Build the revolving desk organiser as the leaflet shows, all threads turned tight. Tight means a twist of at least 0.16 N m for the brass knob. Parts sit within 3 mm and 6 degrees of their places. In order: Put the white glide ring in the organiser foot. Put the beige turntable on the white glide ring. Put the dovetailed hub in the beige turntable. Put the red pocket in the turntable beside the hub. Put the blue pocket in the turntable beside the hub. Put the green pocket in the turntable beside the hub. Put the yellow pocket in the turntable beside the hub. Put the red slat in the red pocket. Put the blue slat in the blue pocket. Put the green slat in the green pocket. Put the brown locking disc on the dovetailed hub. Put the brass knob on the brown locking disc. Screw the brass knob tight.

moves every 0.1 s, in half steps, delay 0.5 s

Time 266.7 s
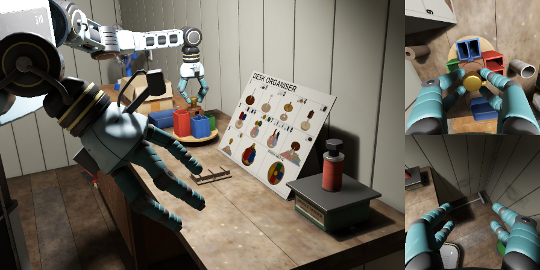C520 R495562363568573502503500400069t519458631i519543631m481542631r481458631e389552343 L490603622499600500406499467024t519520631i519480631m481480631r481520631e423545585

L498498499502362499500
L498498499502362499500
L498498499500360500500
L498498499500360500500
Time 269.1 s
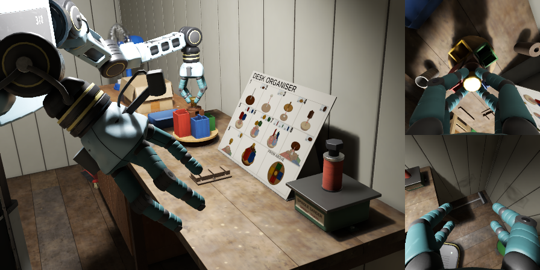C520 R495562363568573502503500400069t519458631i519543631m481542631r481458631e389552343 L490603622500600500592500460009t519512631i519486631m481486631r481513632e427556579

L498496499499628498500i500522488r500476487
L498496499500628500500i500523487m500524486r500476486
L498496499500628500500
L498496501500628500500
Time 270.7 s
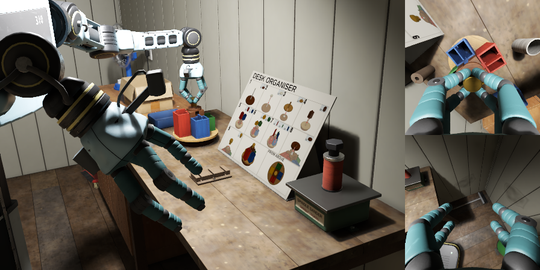C520 R495562363568573502503500400069t519458631i519543631m481542631r481458631e389552343 L490604622500600501408500539000t520506629i519490629m481489630r481511630e423543586

L498496501500628500500
L498498501500628500500
L498498501500630500500
L498498499500622500500
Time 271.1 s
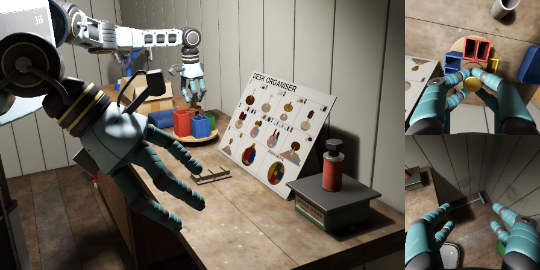C520 R495562363568573502503500400069t519458631i519543631m481542631r481458631e389552343 L490604622500600500462500592000t520506629i519490630m481489630r481511630e422541587

L498496501500584500500
L498496501502544499500
Lt498492496i500516492m500517491r500483491
Lt498491495i500518491m500519490r500480490
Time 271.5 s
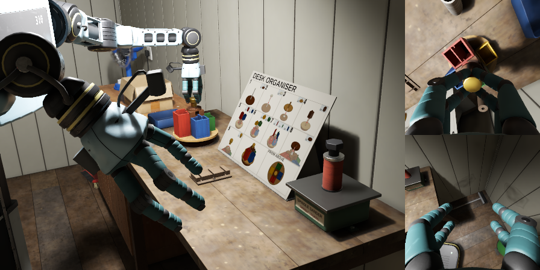C520 R495562363568573502503500400069t519458631i519543631m481542631r481458631e389552343 L490604622500600500529500596000t520506629i519490630m481489630r481511630e422540587

Lt498490495i500519490m500520489r500479489
L498498499500498500500t499490495
Lt499495497i500513494m500514493r500486493
L498496499500490500500t499506501i500500499m500501499r500499499
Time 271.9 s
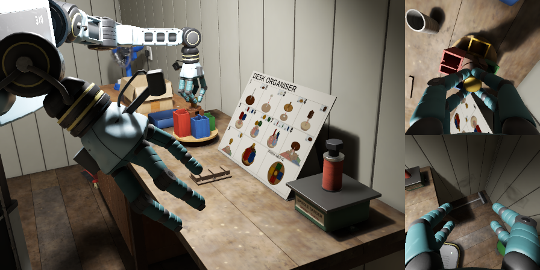C520 R495562363568573502503500400069t519458631i519543631m481542631r481458631e389552343 L490604622500600500570500571000t520506629i519490630m481489630r481511630e422539587

L498496501500450500500t499513502i500491501m500492501r500508501e502496501
L500498500500406500500t499513502i500490501m500491501r500509501
L498498499500376500500t499512502i500490502m500491501r500509501
L498498499500366500500t499505500i500493501
L498498499500364500500t499501500i500498500m500498500r500502500
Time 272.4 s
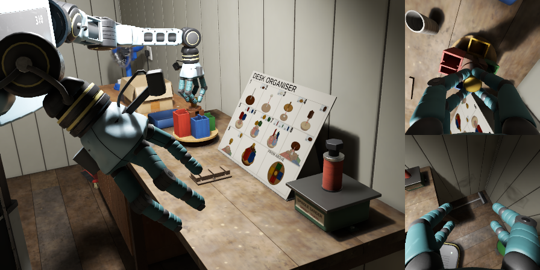C520 R495562363568573502503500400069t519458631i519543631m481542631r481458631e389552343 L490604622500600500570500571001t520506629i519490630m481489630r481511630e422539587

L498498499500362500500m500501500
L498500499500362500500t500499500i500502500r500499500
L498498499500362500500t500499500e501510496
L498498499500362500500
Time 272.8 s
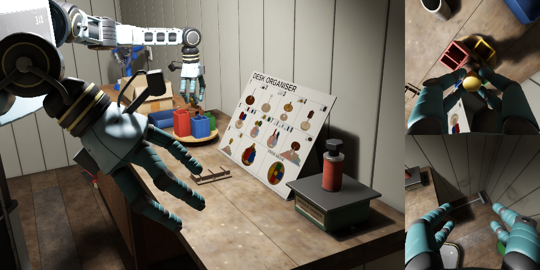C520 R495562363568573502503500400069t519458631i519543631m481542631r481458631e389552343 L490603622500600500521500598024t519521631i519480631m481480631r481520631e422540587

L498498499500362500500
L498500499500362500500
L498498499500362500500
L498498499500362500500e503512495
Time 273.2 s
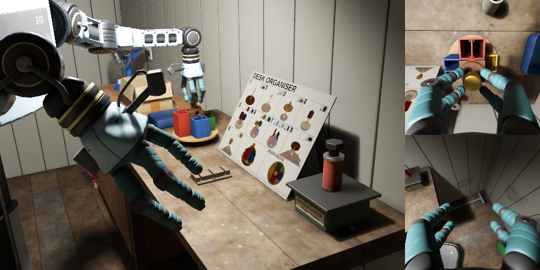C520 R495562363568573502503500400069t519458631i519543631m481542631r481458631e389552343 L490603622500600500450500587025t518521631i519479631m481479631r481521631e422542586

L498498499500362500500
L498500499502362499500
L498500499502362499500
L498498499500362500500
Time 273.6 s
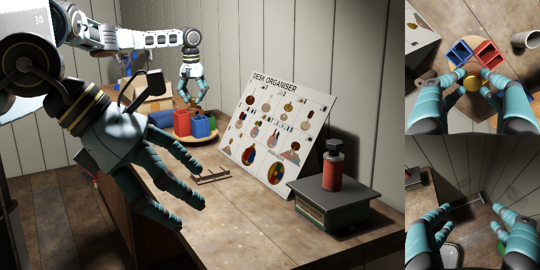C520 R495562363568573502503500400069t519458631i519543631m481542631r481458631e389552343 L490603622500600500401500510024t518520631i519480631m481480631r481520631e423545585

L498498499500362500500
L498498499500362500500e506514492
L498498499502362499500
L498498499502362499500
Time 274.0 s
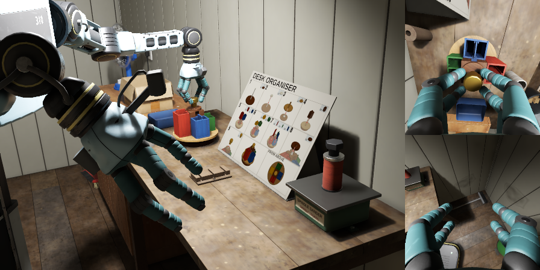C520 R495562363568573502503500400069t519458631i519543631m481542631r481458631e389552343 L490604622499600500426500432023t518520631i519480631m481480631r481520631e424547584

L498498499500362500500
L498498499500362500500
L498498499500362500500
L499498498502362499500
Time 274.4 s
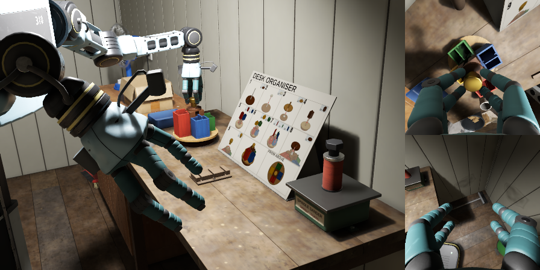C520 R495562363568573502503500400069t519458631i519543631m481542631r481458631e389552343 L490604622499600499491499400023t518520631i519480631m481480631r481520631e425550583

L498500499502370499500e511520486
L498500499500410500500
L498500499500454500500
L498498499
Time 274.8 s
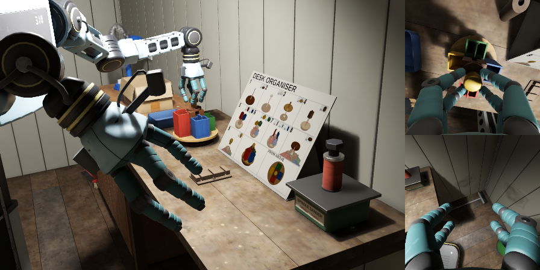C520 R495562363568573502503500400069t519458631i519543631m481542631r481458631e389552343 L490603622500600499569500427023t518520631i519480631m481480631r481520631e426553581

hold
hold
Lt500496500i500505500m500505500r500495500
L498498499500502500500
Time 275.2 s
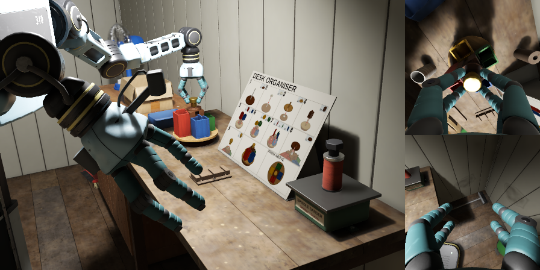C520 R495562363568573502503500400069t519458631i519543631m481542631r481458631e389552343 L490604622500600500600500495023t518520631i519480631m481480631r481520631e428557578

L498498499500506500500t500496500i500505500m500505500r500495500
L498498499500516500500t500496500i500505500m500505500r500495500
L498498499500552500500t500496500i500505500m500505500r500495500
L498498499500588500500t500496500i500502500m500501500r500499500
